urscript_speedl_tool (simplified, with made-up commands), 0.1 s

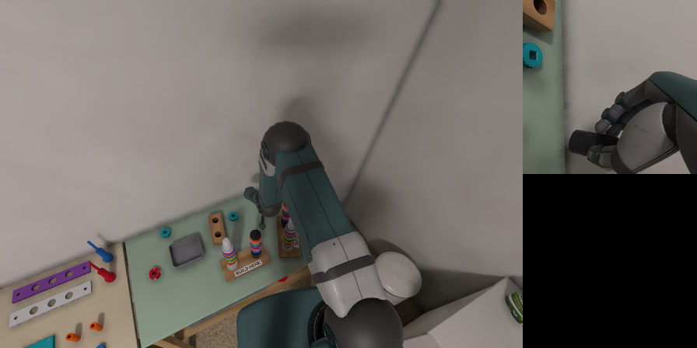R -9 899 600, 32 80 50, -84 0 54, 16, tips 16 30 124, 23 58 124, 6 63 125. Base. Camera 1083, 0 78 63, 100 0 0

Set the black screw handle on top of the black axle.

speedl(in_tool([0.081, -0.095, -0.202, -0.09, -0.01, -0.10]), a=5)
rq_move(250)
set_thumb([0.000, 0.000, 0.000])
set_index([0.000, 0.020, 0.010])
set_middle([-0.007, 0.008, 0.010])
set_base([0.000, 0.000, 0.00])
